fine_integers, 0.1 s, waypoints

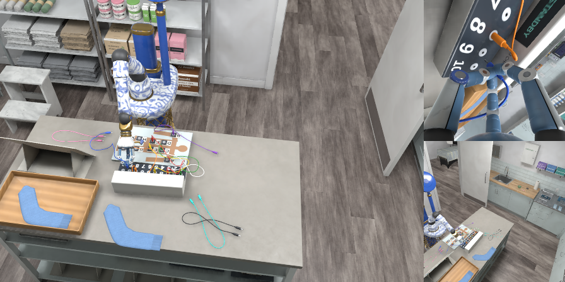R 662 65 101, 71 10 -70, 69 10 72, 1, tips 0 -6 143, 10 1 144, -10 1 144. Base. Camera 1869 645 1796, -64 -6 -76, -11 99 1
66173,6476,10117,16421,18906,8022,84,0,-564,14255,966,63,14436,-991,76,14415,0,0,0

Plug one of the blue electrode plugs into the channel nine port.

66133,6408,10156,16587,18833,8094,1761,0,1028,13130,-1735,-981,12323,1768,-937,12311,-17,8,-1
